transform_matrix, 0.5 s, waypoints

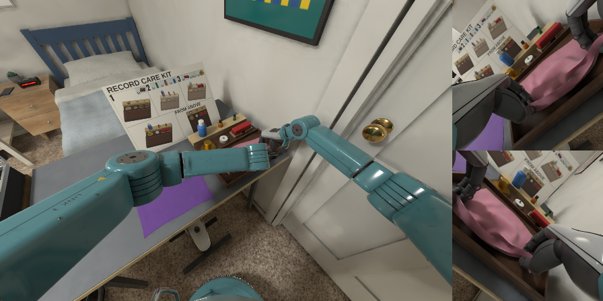R 627 -172 27, 0 0 -100, 81 58 1, 2, tips 16 40 123, 21 57 124, 4 58 124. L 522 -27 27, 1 1 -100, -81 -58 -1, 0, tips 16 -41 122, 21 -55 125, 4 -56 124. Base. Head 0 49. Camera 154 0 559, 66 0 -75, 0 -100 0
right matrix: -0.582 0.813 0.004 0.627 0.813 0.582 0.005 -0.172 0.002 0.006 -1.000 0.027; gripper: 0.002; thumb: 0.016 0.040 0.123; index: 0.021 0.057 0.124; middle: 0.004 0.058 0.124
left matrix: 0.583 -0.812 0.006 0.522 -0.812 -0.583 0.006 -0.027 -0.002 -0.008 -1.000 0.027; gripper: 0.000; thumb: 0.016 -0.041 0.122; index: 0.021 -0.055 0.125; middle: 0.004 -0.056 0.124
base: 0.000 0.000 0.000
head: 0.001 0.848

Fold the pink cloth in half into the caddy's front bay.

right matrix: -0.582 0.813 0.002 0.626 0.813 0.582 0.003 -0.173 0.001 0.003 -1.000 0.047; gripper: 0.000; thumb: 0.017 0.051 0.119; index: 0.021 0.050 0.122; middle: 0.004 0.055 0.123
left matrix: 0.583 -0.812 0.005 0.522 -0.812 -0.583 0.006 -0.028 -0.002 -0.007 -1.000 0.048; thumb: 0.017 -0.051 0.119; index: 0.020 -0.047 0.122; middle: 0.004 -0.054 0.123
